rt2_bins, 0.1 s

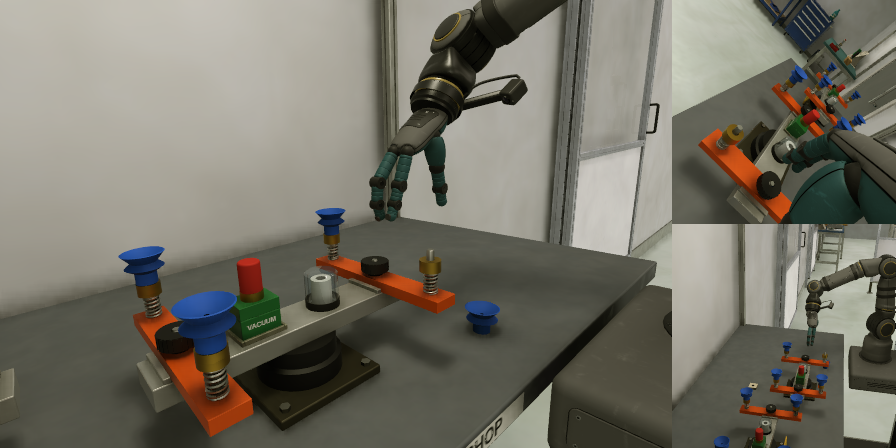R 353 146 155, 0 0 -100, 2 100 0, 81, tips 13 -10 103, 18 87 105, 3 89 105. Base. Camera 58 506 247, 76 -61 -23, -63 -77 -6

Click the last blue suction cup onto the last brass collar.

0 120 124 123 127 129 151 0 128 128 128 128 128 128 128 128 128 128 128 128
